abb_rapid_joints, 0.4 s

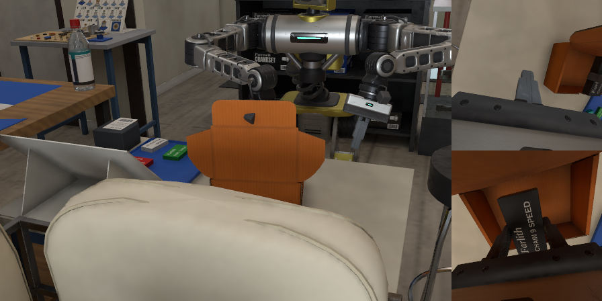R joints 90 15 -96 74 91 -85 51, 508 -45 119, 0 0 -100, 14 -99 0, 55. L joints 92 58 -95 115 -99 67 -112, 458 190 151, 29 -21 -93, 12 -96 26, 0. Torso joints 326. Base. Camera 1684 283 640, -87 -32 -38, -33 94 -4
T_ROB_R: MoveAbsJ [89.6,15.0,-95.5,74.1,90.9,-84.5,51.2], vmax, fine, tool0;
T_ROB_R: g_MoveTo 55.5;
T_ROB_L: MoveAbsJ [91.8,58.1,-94.8,115.3,-98.8,67.0,-111.9], vmax, fine, tool0;
T_ROB_L: g_MoveTo 0.0;
Set_torso [325.8];
Set_base [0.0,0.0,0.0];

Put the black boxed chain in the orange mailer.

T_ROB_R: MoveAbsJ [81.6,7.3,-98.5,65.5,86.1,-77.9,50.7], vmax, fine, tool0;
T_ROB_R: g_MoveTo 46.4;
T_ROB_L: MoveAbsJ [91.3,58.1,-95.1,115.3,-99.3,66.3,-111.8], vmax, fine, tool0;
Set_torso [330.4];
